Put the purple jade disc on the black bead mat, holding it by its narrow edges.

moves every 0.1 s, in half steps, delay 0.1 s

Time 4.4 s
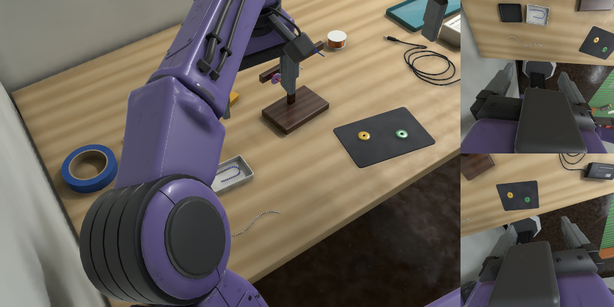C549 R591626424500600500591500541094e653606380 L503617376500600500591500541094e482577296

hold
L504508507507500505500
L511520517517500512491
L519534529526502519500
L524542538532502525492
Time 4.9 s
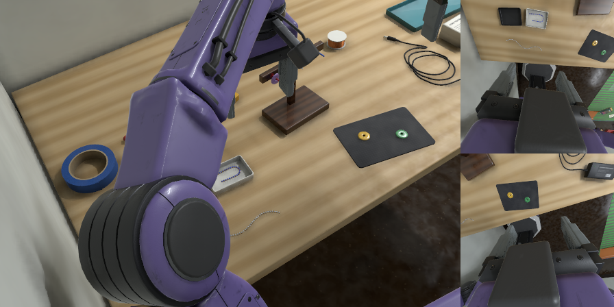C549 R591626425500600500591500541094e653606380 L504620378495600507591502541085e482577295

L528548545537502528500
L528552548538502530492e517492501
L529552549538502530500e523492504
L529552549538502530491e529490508
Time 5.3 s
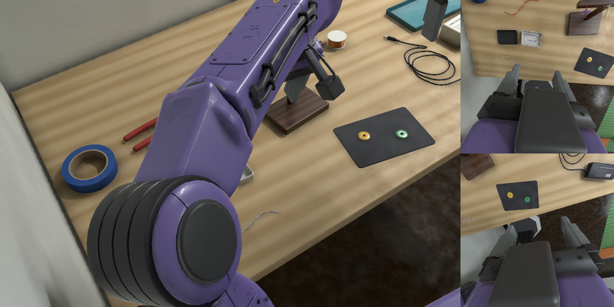C549 R591626424500600500591500541094e653606380 L509628386479594527591509542069e485575295

L529550549540502528500e541488511
L529550549540502528492e550486513
L529548549540502528500e562488519
L526546549538502530500e573488523
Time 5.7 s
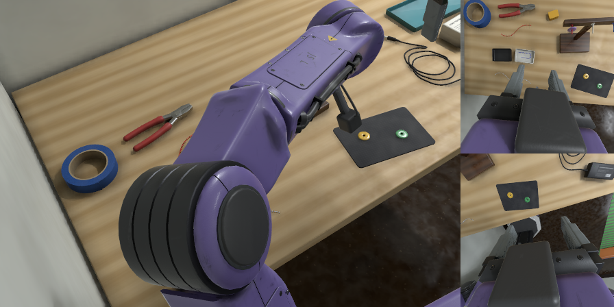C549 R591626424500600500591500541094e653606380 L514636394464581546589514544052e492573298

L523536539532502525500e546500529
L513524523e494520535
L507510510e442540540
Le418554543
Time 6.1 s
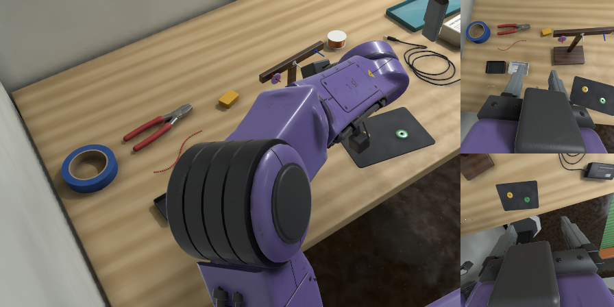C549 R591626425500600500591500541094e653606380 L517641399456570557587518545052e498574302

Le416564545
Le422570545
Le429578544
Le437582544
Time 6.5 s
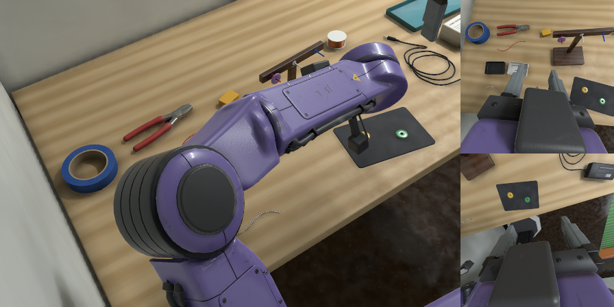C549 R591626425500600500591500541094e653606380 L517641399456570557588518545052e481586311

L500504506506500503491e453580543
L508518520517500512500e484560545
L517532536527500521500e517536545
L525542548536500527500e543522547
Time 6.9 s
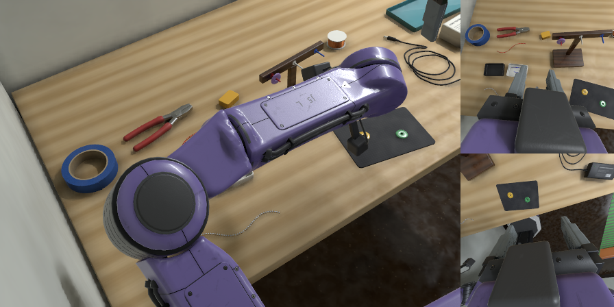C549 R590626424500600500591500541094e653606380 L517643402453563561587519546043e477597318

L526542552537502528500e555518547
L522544553538502530500e559522549
L519540556538502530500e562526549
L513540559538502530500
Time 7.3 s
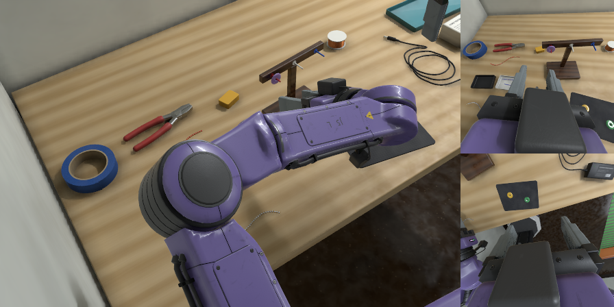C549 R591626424500600500591500541094e653606380 L521650411445541573583523551043e486601326

L510534561538502530500
L501526559537502531500e554544540
L495518554536502530500e538550535
L487510545532502525500e524546526
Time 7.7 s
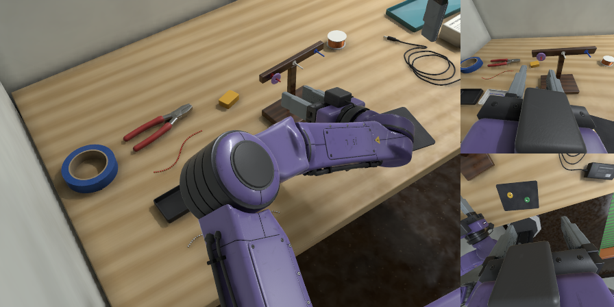C549 R591626425500600500591500541094e653606380 L522655420440518578580525555043e494605331

L486504535526502519500
L488500522
hold
hold
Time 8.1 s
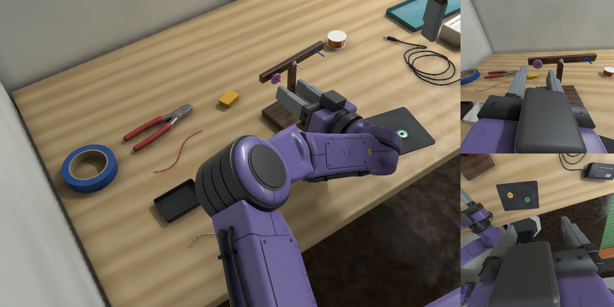C549 R591626425500600500591500541094e653606380 L520655426440500580577526558043e497612335

hold
L491500514501502501500
L482498528
L474498537
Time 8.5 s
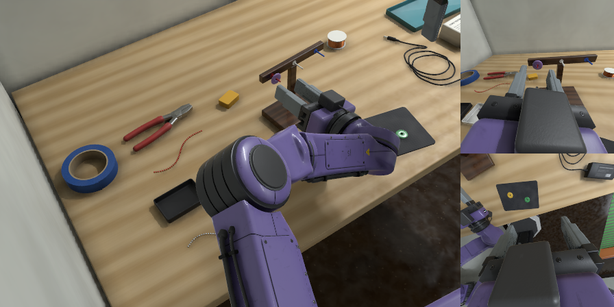C549 R591626424500600500591500541094e653606380 L519655427441499580578526557043e498612335

L473498539
L476498530
L482498522
L490498512
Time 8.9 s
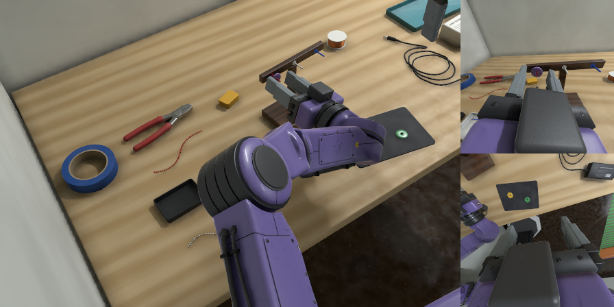C549 R591626425500600500591500541094e653606380 L515655433441499581578526557043e498613336

hold
hold
hold
L500500500500500500460
L500500500500500500460
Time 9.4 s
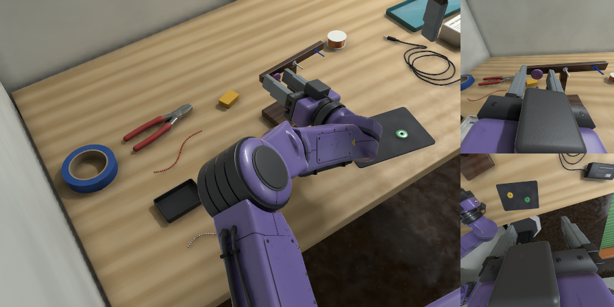C549 R591626425500600500591500541094e653606380 L514655434441499581578526557043e498613336

L500500500500500500460
hold
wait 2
L503500497
L505498493
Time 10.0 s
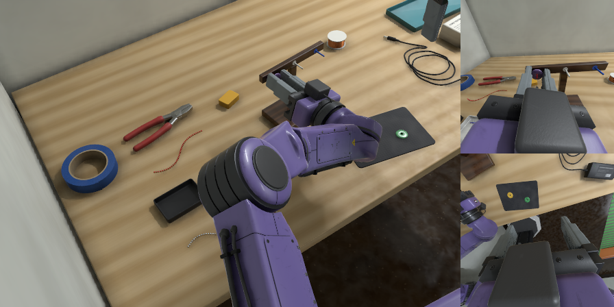C549 R591626425500600500591500541094e653606380 L514655434441499581578526557024e498613336

L512498483
L518498475e493498498
L522500468
L524500467
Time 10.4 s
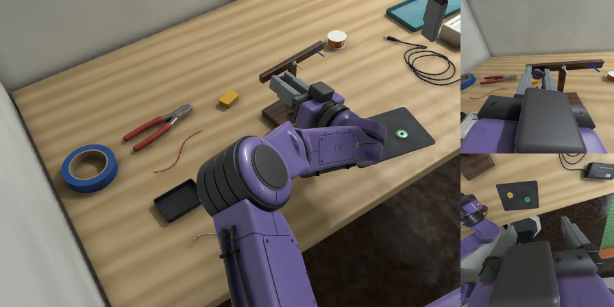C549 R591626425500600500591500541094e653606380 L516655430441500581578526557024e497612336

L516500477
hold
hold
L501500499
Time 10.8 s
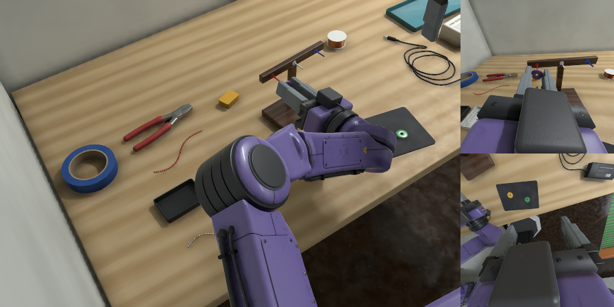C549 R591626424500600500591500541094e653606380 L519655427441499581578526557024e497612335

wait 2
L516502491489500494500
L529504481478500485500
L543508473468500478500
L549510471464500473500
